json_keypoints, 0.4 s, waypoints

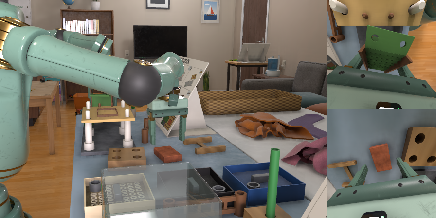R 508 -257 59, 0 0 -100, -99 15 0, 83. L 452 116 109, 0 0 -100, -85 53 0, 80. Base. Camera -1 -1081 360, 50 84 -21, 86 -51 0
{"right": {"points": [507.9, -257.9, 179.3, 559.1, -265.1, 59.4, 457.3, -249.6, 59.2]}, "left": {"points": [452.7, 115.8, 228.9, 410.2, 142.4, 109.0, 494.6, 89.3, 108.7]}, "base": [0.0, 0.0, 0.000]}

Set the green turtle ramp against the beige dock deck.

{"right": {"points": [508.2, -258.6, 180.2, 559.4, -265.6, 60.3, 457.7, -250.2, 60.1]}, "left": {"points": [450.4, 94.1, 224.9, 408.6, 108.7, 104.7, 492.8, 78.4, 105.1]}, "base": [0.2, 0.5, 0.000]}
